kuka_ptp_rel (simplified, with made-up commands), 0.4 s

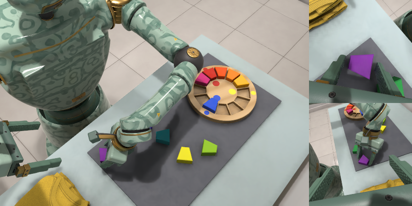R joints 72 54 -12 124 -100 112 -56, 444 -187 1012, 8 77 -63, 100 -6 5, 110. L joints 98 13 -82 91 133 -96 -29, 464 -63 800, -35 -34 -87, -71 70 0, 60. Torso joints 140. Base. Camera 825 -171 1600, -43 36 -83, 64 77 0

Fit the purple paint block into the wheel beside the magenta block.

L: PTP_REL {A1 -0.04, A2 0.05, A3 0.08, A4 0.19, A5 -0.38, A6 0.33, A7 0.18}
L: GRIP(28.6)
